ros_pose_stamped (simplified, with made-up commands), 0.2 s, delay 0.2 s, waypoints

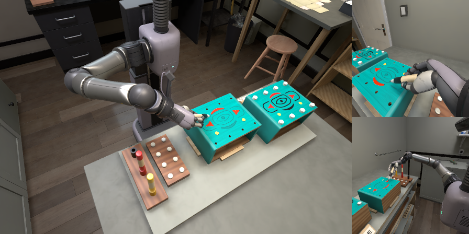R 518 -106 206, -13 74 -66, 99 17 -1, 12, tips 13 27 104, 20 52 106, 6 51 105, -8 36 47. Base. Camera 800 -374 708, -50 33 -80, 49 87 4
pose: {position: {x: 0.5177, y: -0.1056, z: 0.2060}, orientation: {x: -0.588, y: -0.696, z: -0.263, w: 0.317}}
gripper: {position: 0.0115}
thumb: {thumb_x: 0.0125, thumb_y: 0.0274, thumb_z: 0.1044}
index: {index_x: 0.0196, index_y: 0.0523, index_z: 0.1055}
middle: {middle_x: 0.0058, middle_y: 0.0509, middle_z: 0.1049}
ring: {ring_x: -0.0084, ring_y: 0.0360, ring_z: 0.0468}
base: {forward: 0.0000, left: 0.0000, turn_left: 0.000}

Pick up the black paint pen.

pose: {position: {x: 0.5150, y: -0.1061, z: 0.1911}, orientation: {x: -0.588, y: -0.696, z: -0.263, w: 0.317}}
gripper: {position: 0.0000}
thumb: {thumb_x: 0.0144, thumb_y: 0.0435, thumb_z: 0.0985}
index: {index_x: 0.0182, index_y: 0.0441, index_z: 0.1031}
middle: {middle_x: 0.0051, middle_y: 0.0449, middle_z: 0.1022}
ring: {ring_x: -0.0084, ring_y: 0.0351, ring_z: 0.0481}
base: {forward: 0.0005, left: -0.0004, turn_left: 0.000}
